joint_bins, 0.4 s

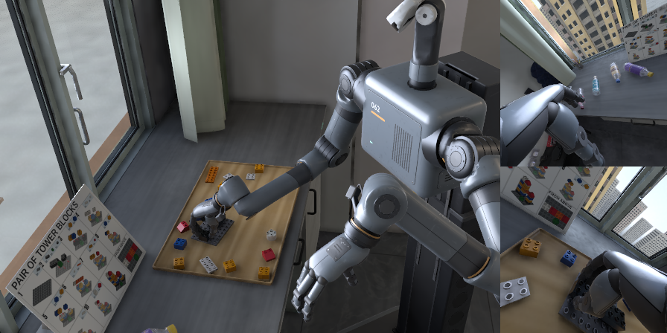R joints 1 20 -13 88 -17 -67 70, 541 -372 35, 5 -1 -100, 66 -75 4, 29, tips 16 25 123, 26 70 125, 6 69 124, -14 43 56. L joints 17 62 7 131 58 -97 36, 511 326 423, 0 0 -100, -100 0 0, 96, tips 17 13 122, 29 -106 123, 6 -107 125, -18 -107 121. Torso joints 735. Base. Camera 899 954 1240, -31 -76 -58, -91 42 -7

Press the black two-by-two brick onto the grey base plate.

127 130 128 135 131 123 127 115 128 120 128 129 135 128 128 135 128 128 127 131 128 128 128 128 128 128 128 255 128 128 128 128 128 128 128 128 128 128 128 128 128 128 128 128
